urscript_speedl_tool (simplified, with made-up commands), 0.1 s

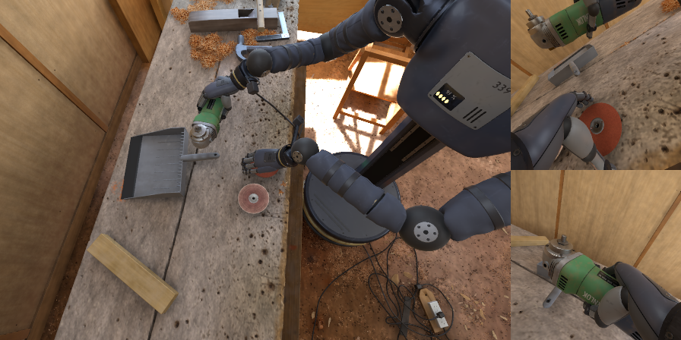R -147 658 459, -27 89 -36, -96 -27 3, 27, tips 22 26 122, 20 74 124, 3 62 123, -12 65 121, -29 69 109. L 24 771 346, 2 99 14, 100 0 -10, 96, tips 15 21 118, 21 -115 119, 4 -116 119, -13 -116 116, -28 -114 96. Camera 793, -1 92 38, 100 1 0

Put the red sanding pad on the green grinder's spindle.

right: speedl(in_tool([0.000, 0.000, 0.000, 0.00, 0.00, 0.00]), a=5)
right: rq_move(223)
right: set_thumb([0.000, 0.000, 0.000])
right: set_index([0.000, 0.000, 0.000])
right: set_middle([0.000, 0.000, 0.000])
right: set_ring([0.000, 0.000, 0.000])
right: set_little([0.000, 0.000, 0.000])
left: speedl(in_tool([-0.005, 0.001, -0.001, 0.01, -0.05, 0.09]), a=5)
left: rq_move(0)
left: set_thumb([0.000, 0.000, 0.000])
left: set_index([0.000, 0.000, 0.000])
left: set_middle([0.000, 0.000, 0.000])
left: set_ring([0.000, 0.000, 0.000])
left: set_little([0.000, 0.000, 0.000])
